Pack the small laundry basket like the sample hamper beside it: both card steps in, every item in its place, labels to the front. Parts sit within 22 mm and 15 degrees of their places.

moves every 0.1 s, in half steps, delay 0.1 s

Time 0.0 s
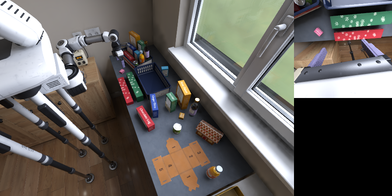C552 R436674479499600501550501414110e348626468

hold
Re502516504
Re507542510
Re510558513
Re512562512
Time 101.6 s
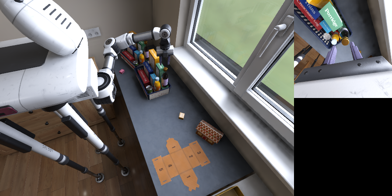C552 R523658449501600500600499504043e436623457

R450470515506530493540e432468492
R421464524508546489540e391444480
R408480530509554487540e378480480
R406498531510558489540
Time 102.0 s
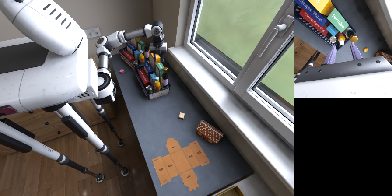C552 R511653453507600504598494479047e424619455

R406504531510560489540e394562486
R404504532513560490540e400572481
R403502533517558490527e402570471
R403502533518556491500e407560462
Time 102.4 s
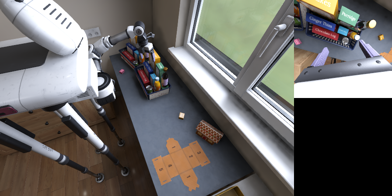C552 R491653460518598507579490439104e400629452

R406504531518556491500
R417502526518550491500
R434502520515540495500e452554468
R458502513511526499500e479542483
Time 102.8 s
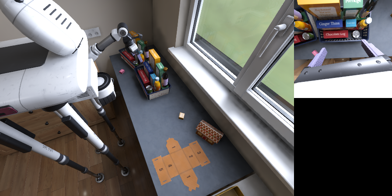C552 R472654466528595511550495413110e382643443

Re496518495
R496500502
hold
hold
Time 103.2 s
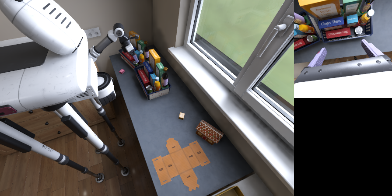C552 R468654467529595511542498409110e379648440

hold
hold
hold
hold
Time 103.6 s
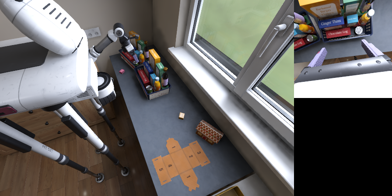C552 R468654467528595511543498410110e379648441

hold
hold
hold
hold
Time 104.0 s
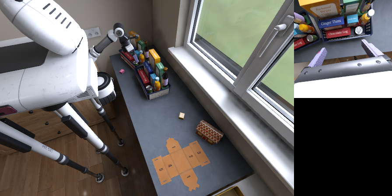C552 R468654467528595511543498410110e379648441

done
